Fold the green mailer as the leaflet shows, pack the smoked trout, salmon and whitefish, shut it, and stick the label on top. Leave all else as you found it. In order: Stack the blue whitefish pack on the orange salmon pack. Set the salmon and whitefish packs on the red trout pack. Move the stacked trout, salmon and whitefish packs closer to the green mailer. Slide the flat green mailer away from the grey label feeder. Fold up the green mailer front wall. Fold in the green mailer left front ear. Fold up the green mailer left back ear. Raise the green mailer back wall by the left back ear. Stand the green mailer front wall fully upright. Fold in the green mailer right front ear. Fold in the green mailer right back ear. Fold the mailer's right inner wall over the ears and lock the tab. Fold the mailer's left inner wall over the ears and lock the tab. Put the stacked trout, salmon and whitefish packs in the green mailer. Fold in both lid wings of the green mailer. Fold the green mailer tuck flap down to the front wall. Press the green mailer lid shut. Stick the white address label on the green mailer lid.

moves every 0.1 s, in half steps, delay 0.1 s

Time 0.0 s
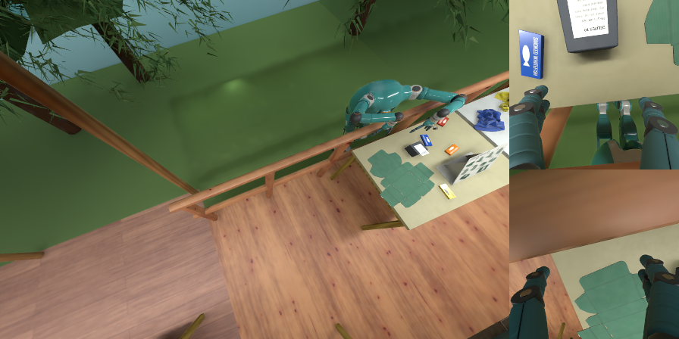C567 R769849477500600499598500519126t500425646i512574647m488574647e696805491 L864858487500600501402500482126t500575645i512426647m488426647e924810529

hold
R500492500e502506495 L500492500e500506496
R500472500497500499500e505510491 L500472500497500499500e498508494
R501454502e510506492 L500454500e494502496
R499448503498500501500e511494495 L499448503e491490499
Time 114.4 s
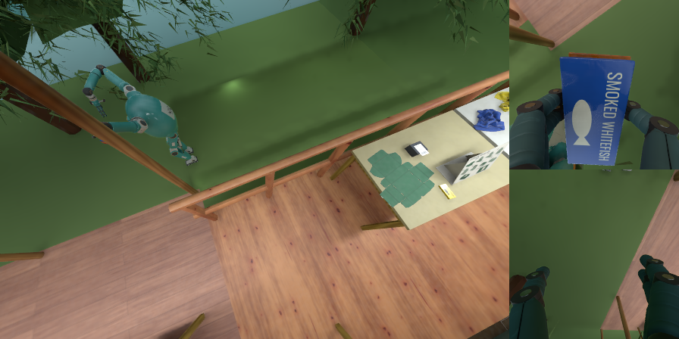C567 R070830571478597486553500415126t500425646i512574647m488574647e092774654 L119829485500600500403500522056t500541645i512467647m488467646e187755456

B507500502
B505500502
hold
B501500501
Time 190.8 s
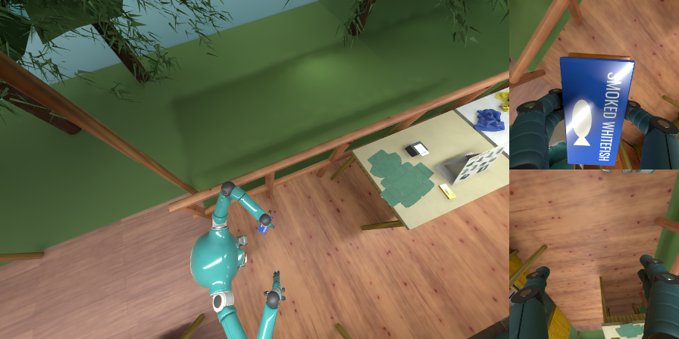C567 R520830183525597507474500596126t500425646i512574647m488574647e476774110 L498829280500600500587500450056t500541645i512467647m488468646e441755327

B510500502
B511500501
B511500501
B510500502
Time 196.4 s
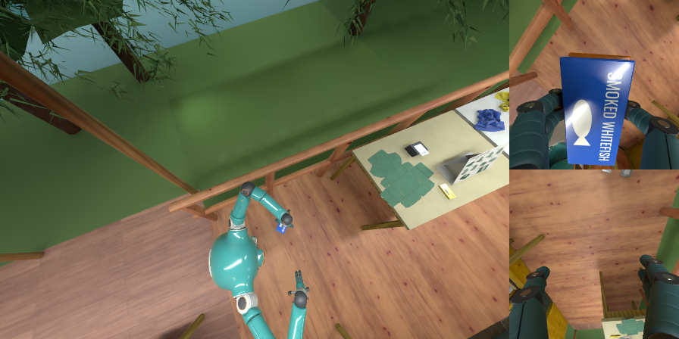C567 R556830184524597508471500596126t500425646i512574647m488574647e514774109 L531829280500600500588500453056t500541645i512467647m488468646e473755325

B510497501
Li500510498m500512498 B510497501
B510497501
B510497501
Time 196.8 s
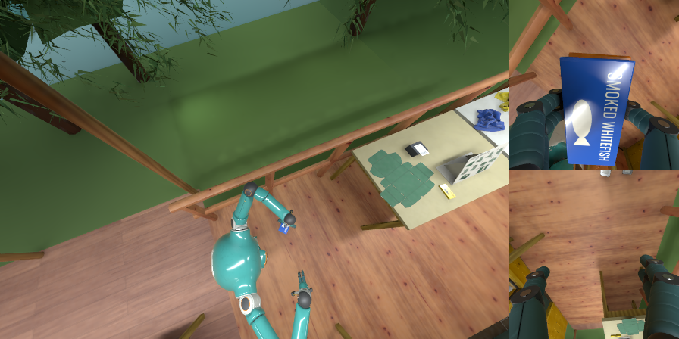C567 R560830184524597508471500596126t500425646i512574647m488574647e519774109 L535829280500600500588500453056t500541645i512467647m488467646e477755324

B509497501
B508497501
B507498500
B506498500
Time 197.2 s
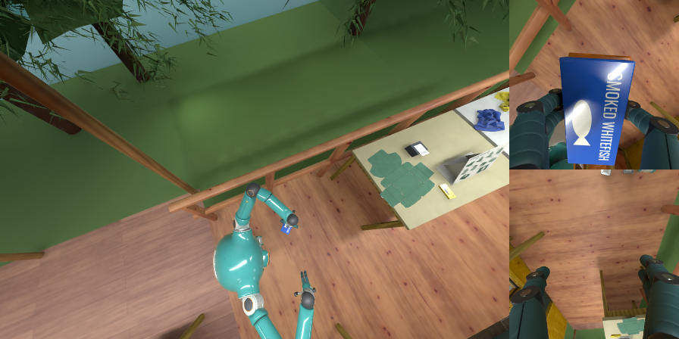C567 R564830183524597508470500595126t500425646i512574647m488574647e523774108 L539829279500600500589500454056t500541645i512467647m488467647e481755324

B504499501
B503499501
hold
hold
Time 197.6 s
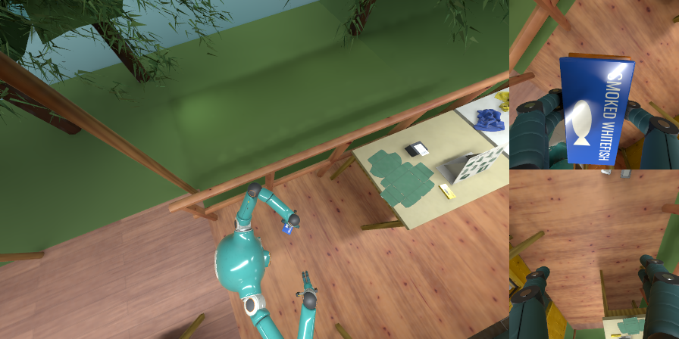C567 R566830183524597508470500595126t500425646i512574647m488574647e525774108 L540829279500600500589500454056t500541645i512467647m488467647e482755323

B501500500
B503499500
B505498500
B506498501
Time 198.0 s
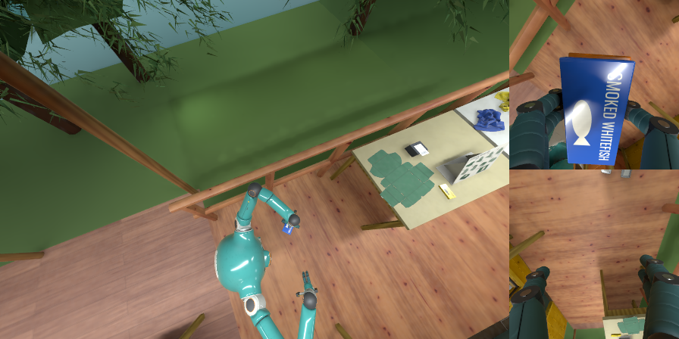C567 R567830183524597508470500595126t500425646i512574647m488574647e526774108 L542829279500600500589500454056t500541645i512467647m488467647e483755323

B507498501
B507498501
B508497501
B509497501
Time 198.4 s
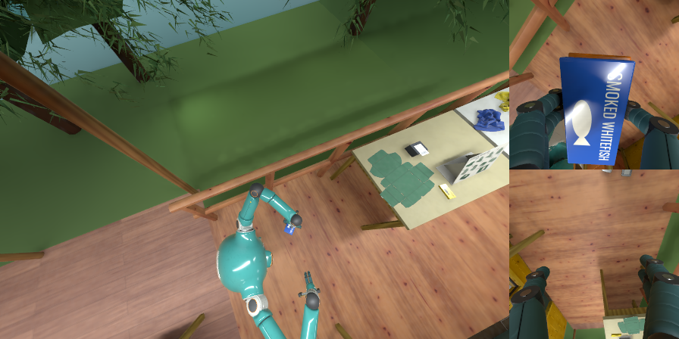C567 R570829183524597508470500595126t500425646i512574647m488574647e529774107 L544829279500600500589500454056t500541645i512467647m488467647e486755323

B510497501
B510497501
B510497501
B510497501
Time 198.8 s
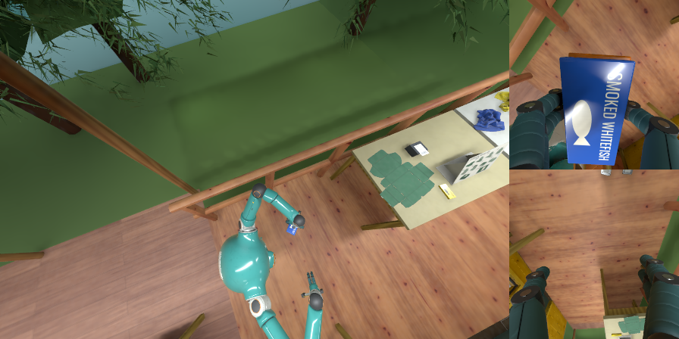C567 R575830182524597508470500595126t500425646i512574647m488574647e534774107 L549829278500600500589500454056t500541645i512467647m488467647e490755322

B509497501
B508497501
B508498500
B507498500
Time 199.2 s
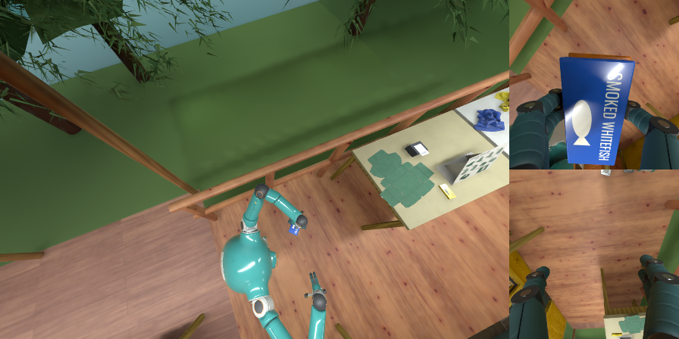C567 R579830181524597508469500595126t500425646i512574647m488574647e538774106 L552829278500600500589500455056t500541645i512467647m488467647e494755321

B506498501
B504498501
B503499500
hold
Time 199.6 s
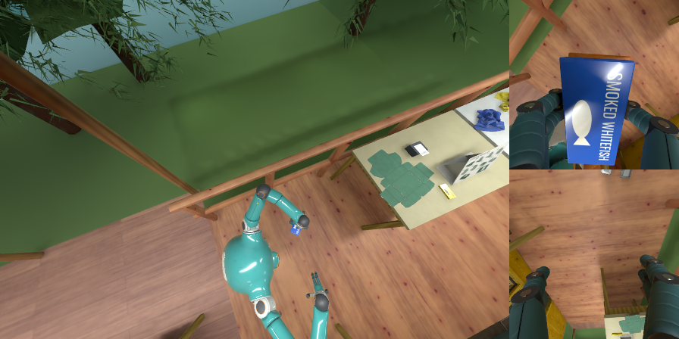C567 R581830181524597508469500595126t500425646i512574647m488574647e540774106 L555829277500600500589500455056t500541645i512467647m488467647e496755321

hold
B501500501
B503499501
B505498500
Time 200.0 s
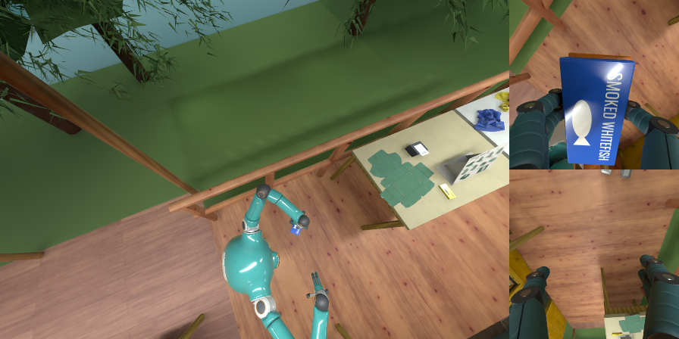C567 R581829182524597508469500595126t500425646i512574647m488574647e541774106 L555829277500600500589500455056t500541645i512467647m488467647e496755321

B506498500
B507498501
B508498501
B509497501
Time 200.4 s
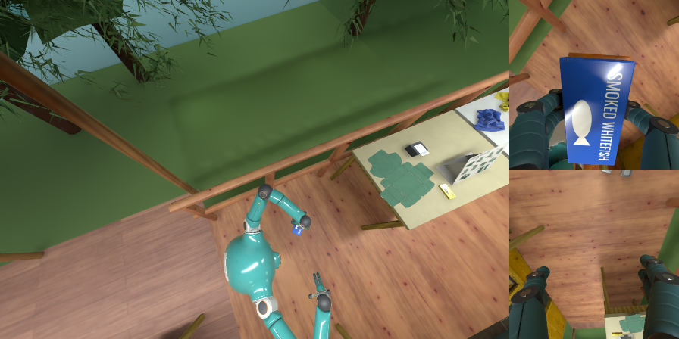C567 R585829181524597508469500595126t500425646i512574647m488574647e544774106 L558829277500600500589500455056t500541645i512467647m488467647e499755321

B509497501
B509497501
B510497501
B510497501
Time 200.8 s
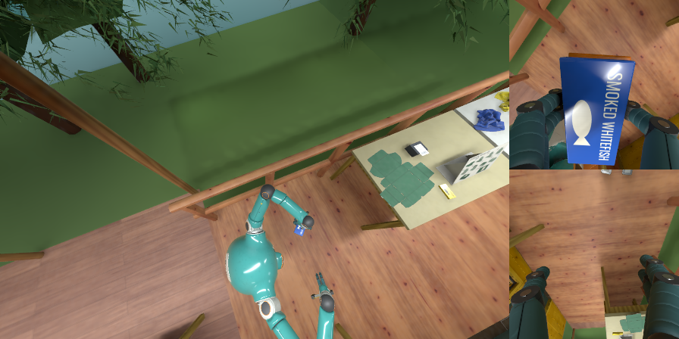C567 R589830181524597508469500595126t500425646i512574647m488574647e549774105 L562829277500600500589500455056t500541645i512467647m488467647e503755320

B510497501
B509497501
B509497501
B508497501
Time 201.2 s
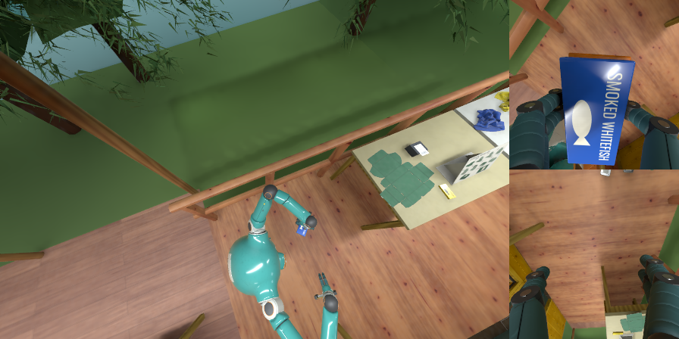C567 R593830180524597508468500595126t500425646i512574647m488574647e553774105 L566829276500600500590500455056t500541645i512467647m488467647e507755319

B507498501
B506498500
B505499500
B503499500
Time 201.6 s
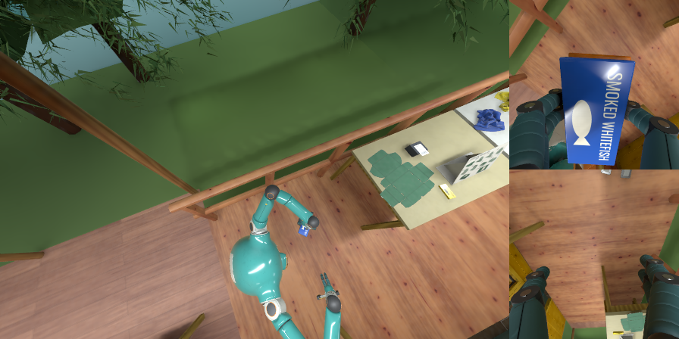C567 R596830180524597508468500595126t500425646i512574647m488574647e556774104 L569829276500600500590500456056t500541645i512467647m488467647e509755319

hold
B501500500
B501500500
B502499501
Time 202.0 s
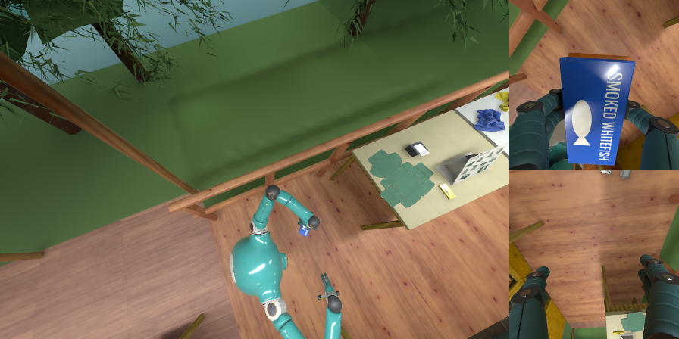C567 R596829180524597508468500595126t500425646i512574647m488574647e557774104 L569829276500600500590500456056t500541645i512467647m488467647e510755319

B504498501
B506498501
B507498500
B507498500
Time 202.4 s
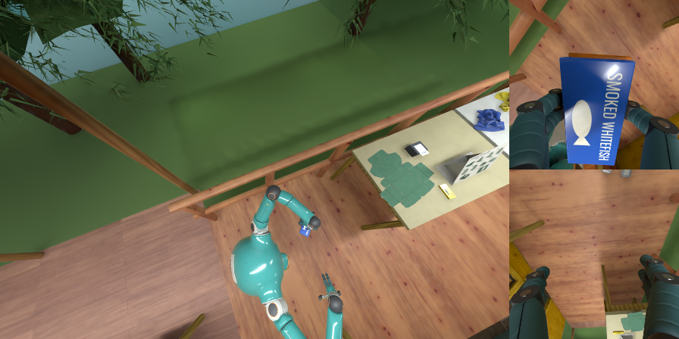C567 R599830180524597508468500595126t500425646i512574647m488574647e559774104 L571829275500600500590500456056t500541645i512467647m488467647e512755319

B508498501
B509497501
B510497501
B510497501
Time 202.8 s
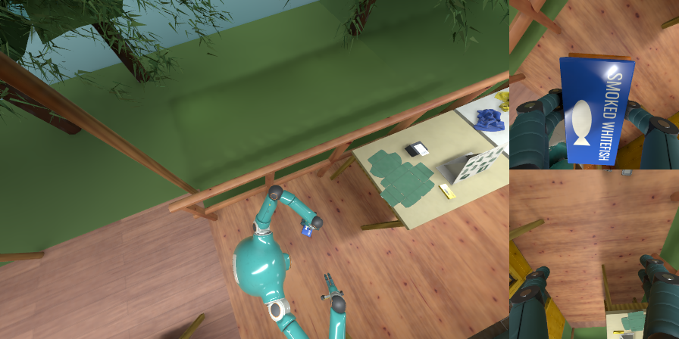C567 R603830180524597508468500595126t500425646i512574647m488574647e563774104 L575829275500600500590500456056t500541645i512467647m488467647e515755318

B510497501
B510497501
B510497501
B509497501
